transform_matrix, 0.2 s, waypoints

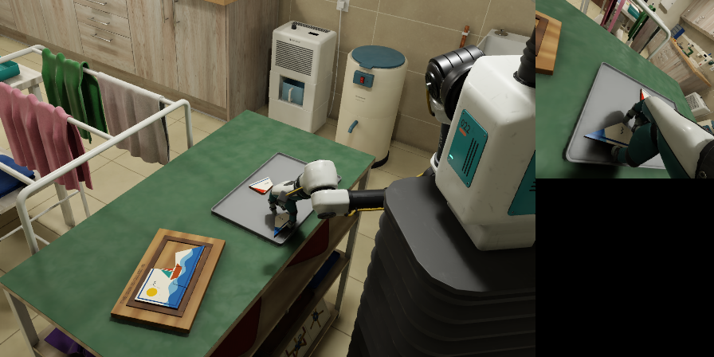R 297 -351 22, 0 0 -100, 52 -85 0, 30, tips 15 15 125, 15 78 125, 7 43 74, -10 40 66, -22 39 59. Base. Camera 521 627 909, -14 -78 -60, -99 15 4
matrix: 0.853 0.522 -0.004 0.297 0.522 -0.853 -0.004 -0.351 -0.005 0.001 -1.000 0.022; gripper: 0.030; thumb: 0.015 0.015 0.125; index: 0.015 0.078 0.125; middle: 0.007 0.043 0.074; ring: -0.010 0.040 0.066; little: -0.022 0.039 0.059
base: 0.000 0.000 0.000

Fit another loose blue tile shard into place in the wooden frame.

matrix: 0.853 0.522 -0.003 0.297 0.522 -0.853 -0.004 -0.351 -0.005 0.002 -1.000 0.019; gripper: 0.031; thumb: 0.014 0.015 0.125; index: 0.015 0.079 0.125; middle: 0.007 0.043 0.073; ring: -0.011 0.040 0.066; little: -0.022 0.040 0.059
